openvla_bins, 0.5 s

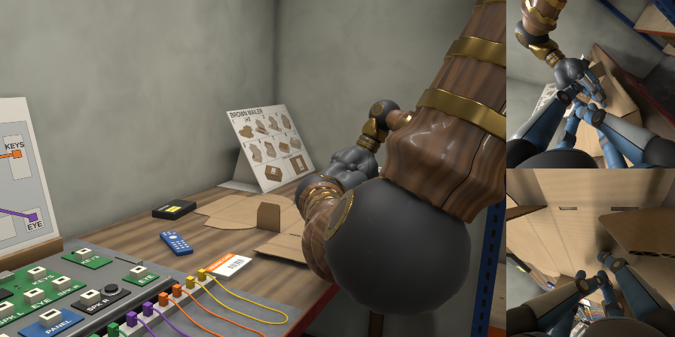R 210 107 1166, -48 87 10, 22 23 -95, 0, tips 0 26 161, 29 3 188, -1 35 190, -32 4 190. L 229 56 1018, 41 2 91, 82 42 -38, 0, tips 0 -26 162, 32 -6 189, -1 -34 190, -20 -16 185. Base. Camera 401, 1 -98 -22

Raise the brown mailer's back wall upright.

128 128 128 128 128 128 0 128 128 128 128 129 128 128 128 128 128 128 128 169 124 113 95 149 142 0 128 128 128 128 128 128 128 128 128 121 137 129 128 128 128
